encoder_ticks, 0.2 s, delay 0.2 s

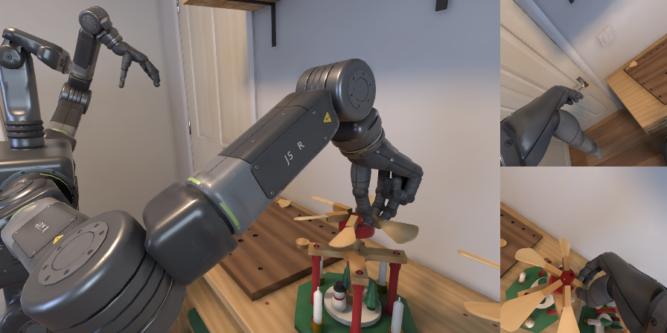R joints 115 77 -82 83 85 -81 9, 493 -519 229, 2 0 -100, 100 -5 2, 8, tips 15 34 124, 23 57 125, 6 56 124, -10 43 56, -22 41 51. L joints 153 57 -81 95 105 -115 42, 330 303 452, 0 0 -100, -100 0 0, 96, tips 15 12 123, 21 -106 124, 4 -106 125, -13 -107 122, -28 -104 102. Torso joints 248. Base. Camera 113 -785 437, 49 83 -27, 86 -52 -4
3359,2928,1112,2996,3020,1130,2147,8,15,34,124,23,57,125,6,56,124,-10,43,56,-22,41,51,3783,2696,1129,3126,3242,737,2528,96,15,12,123,21,-106,124,4,-106,125,-13,-107,122,-28,-104,102,248,0,0,2048

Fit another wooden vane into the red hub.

3361,2938,1110,3083,2900,1078,2392,0,15,44,121,23,52,123,6,50,121,-10,43,56,-21,41,52,3783,2696,1129,3126,3242,737,2528,96,15,12,123,21,-106,124,4,-106,125,-13,-107,122,-28,-104,102,248,0,0,2048
